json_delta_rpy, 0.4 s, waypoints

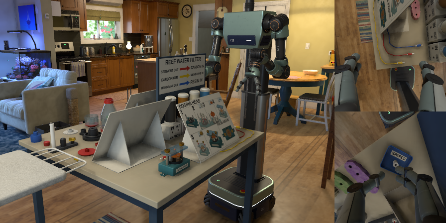R 460 -236 900, 5 0 -100, 31 95 1, 22, tips 0 -20 146, 12 19 147, -12 19 147. L 371 241 1060, 34 0 -94, 0 -100 0, 126, tips 0 75 145, 12 -74 147, -12 -74 147. Base. Camera 1924 1240 1386, -65 -72 -25, -74 67 1

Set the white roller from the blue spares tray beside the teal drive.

{"right": {"position": {"x": 9.9, "y": 13.8, "z": -40.3}, "rotation": {"roll": 0.2, "pitch": 2.9, "yaw": -3.7}, "thumb": {"thumb_x": 0.0, "thumb_y": 0.0, "thumb_z": 0.1}, "index": {"index_x": 0.0, "index_y": 0.3, "index_z": 0.1}, "middle": {"middle_x": 0.0, "middle_y": 0.3, "middle_z": 0.1}}, "left": {"position": {"x": -0.2, "y": -0.1, "z": 0.0}, "rotation": {"roll": 0.0, "pitch": -0.1, "yaw": 0.0}}, "base": {"forward": 0.0, "left": -0.1, "turn_left": 0.0}}
